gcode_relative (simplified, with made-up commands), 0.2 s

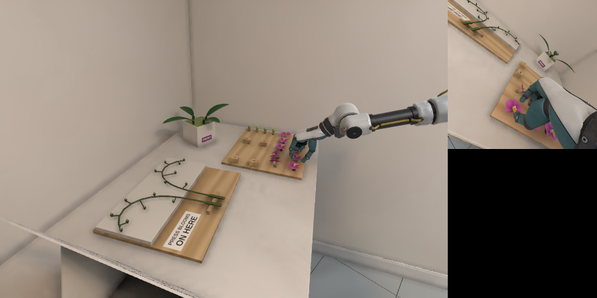R 394 -632 870, 13 -5 -99, 93 -35 14, 13, tips 15 27 124, 15 66 125, 6 44 75, -10 40 66, -21 39 60. Base. Camera 692 191 1333, -2 -89 -46, -100 1 2

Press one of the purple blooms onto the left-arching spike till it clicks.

G91 G1 X0.1 Y-0.3 Z-11.1 A0.0 B0.0 C0.0 S12.9
